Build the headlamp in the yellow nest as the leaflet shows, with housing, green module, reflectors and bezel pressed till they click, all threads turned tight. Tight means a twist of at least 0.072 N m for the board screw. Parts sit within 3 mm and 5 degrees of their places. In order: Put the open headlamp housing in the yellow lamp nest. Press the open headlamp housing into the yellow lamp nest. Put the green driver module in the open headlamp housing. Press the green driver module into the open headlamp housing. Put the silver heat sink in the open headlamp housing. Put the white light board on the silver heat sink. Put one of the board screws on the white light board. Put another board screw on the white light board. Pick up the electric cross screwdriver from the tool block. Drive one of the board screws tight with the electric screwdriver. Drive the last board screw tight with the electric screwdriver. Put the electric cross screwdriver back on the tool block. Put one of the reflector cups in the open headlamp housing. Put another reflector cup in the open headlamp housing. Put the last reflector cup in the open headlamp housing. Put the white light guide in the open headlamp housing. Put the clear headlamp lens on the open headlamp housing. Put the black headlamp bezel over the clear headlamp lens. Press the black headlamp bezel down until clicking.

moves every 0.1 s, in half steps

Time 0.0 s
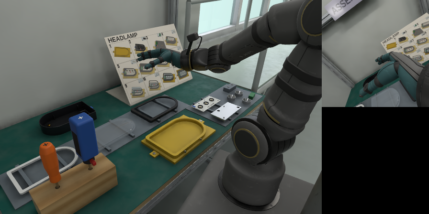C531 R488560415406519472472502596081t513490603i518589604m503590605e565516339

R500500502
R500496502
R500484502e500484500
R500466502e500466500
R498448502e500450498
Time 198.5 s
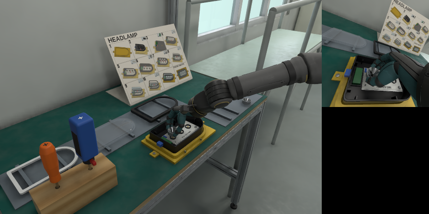C531 R510616404467593487462499593029t513518604i520558605m505560605e613551378

R502512500
R502512500
hold
hold
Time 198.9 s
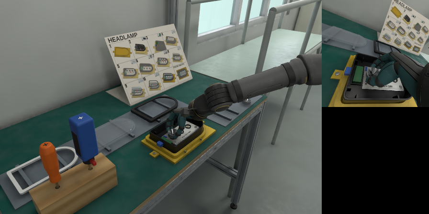C531 R510618404467594488462498593029t513518604i520558605m505560605e613551378

R500502502
hold
hold
hold
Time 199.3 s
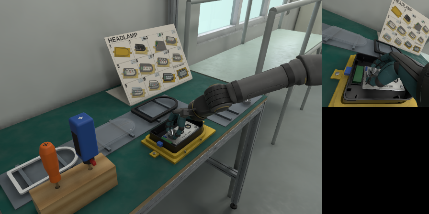C531 R510618404467594488462498593029t513518604i520558605m505560605e612551378

Rt502520495i498490498m500490497
R502504500t503531489i498485495m500484494
R502508500t503534487i498483495m500483493
R502512500i498483494m499482493
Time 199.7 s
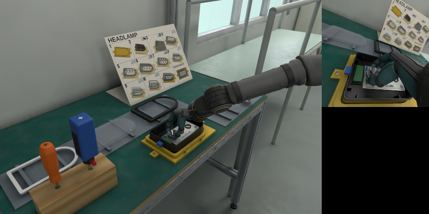C531 R510618404467593488462498593028t513518604i521557605m506560605e612551378

R502514500t503534486m499482493
R502518500
R502522502
hold
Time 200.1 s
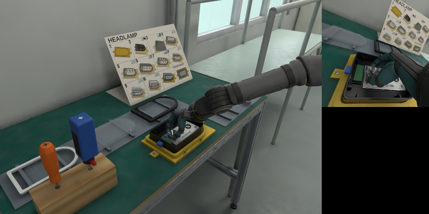C531 R510619404466593488462498592027t514519604i521558605m505560605e612551378

hold
hold
hold
R502504502
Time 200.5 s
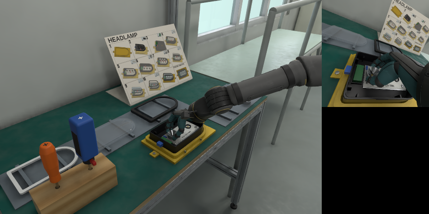C531 R510619404466593488462498592027t514519604i521557605m505560605e612551378

R502492502500500500500t501526491i497487496m499486495
R502490502t500509498i499495499m500495499
Rt500499500i500501500m500501500
Ri501501500
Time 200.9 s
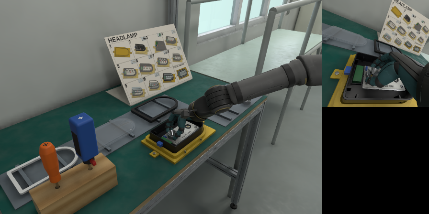C531 R510619404466593488462498592030t514517604i521558605m505561605e613551378

Rt500499500i500502500m500502500
Rt500499500i500502500m500502500
Rt500495500i500506500m500505500
Rt499494500i500506500m500506500
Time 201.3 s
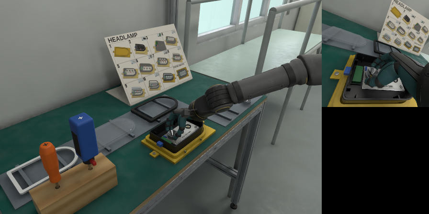C531 R510618404466593488462498592038t514513604i521563605m505565605e613551378

Rt499496500i499505500m500503500
Rt499499500
Rt499501500
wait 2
R504478503t500497500i500504500m500504500
R511458508e517490505
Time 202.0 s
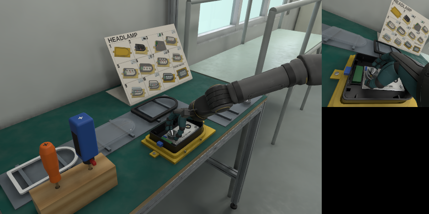C531 R510618404466593488462498592044t513511604i520567605m505567605e613550378

R535452527
R564460549
R589478568498500502500
R603488577
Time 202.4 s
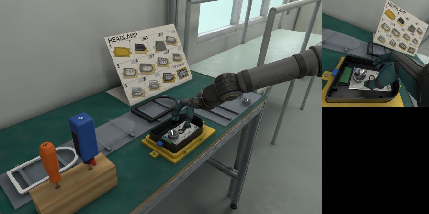C531 R516611409466593488462497592049t513509604i520570605m505571605e621546379

R608496582
R610500582498502500500e577474511
R610502582498502500500
R610502582
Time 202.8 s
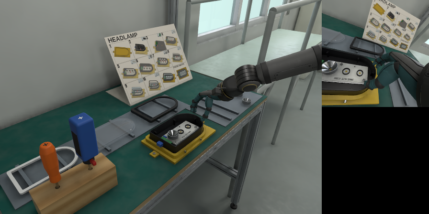C531 R536611423465593487462498593050t513508604i520570605m505571605e633541380

R608500582
R608500582498500502500
R608500582e579508523
R610500582e582516528
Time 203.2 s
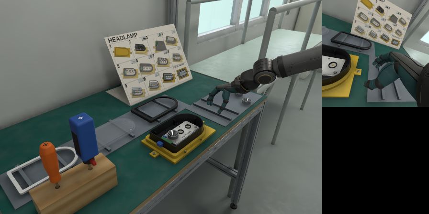C531 R553611437464592487463499593050t513508604i520570605m505571605e645540382

R610500582e584524528
R610500582498502502500e584530528
R608500582e584538528
R608500582
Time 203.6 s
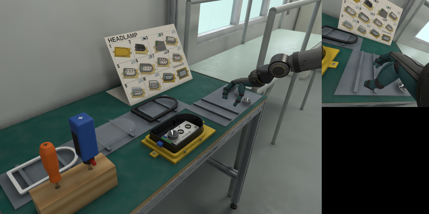C531 R570611450464592486463499593050t513508604i520570605m505571605e658544387

R608500582
R608500582498500502500
R603502579
R596502574
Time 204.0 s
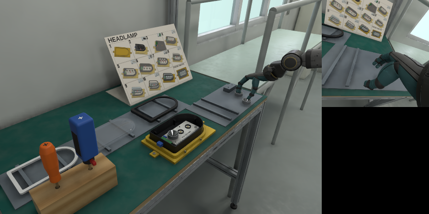C531 R588611463463592485463500593050t513508604i520570605m505571605e670552391

R580502560
R562502547
R545500533
R532500525
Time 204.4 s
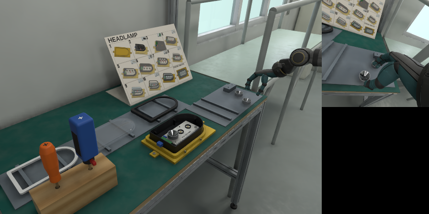C531 R599611471463591485463500593050t513508604i520570605m505571605e675558393

hold
hold
hold
hold
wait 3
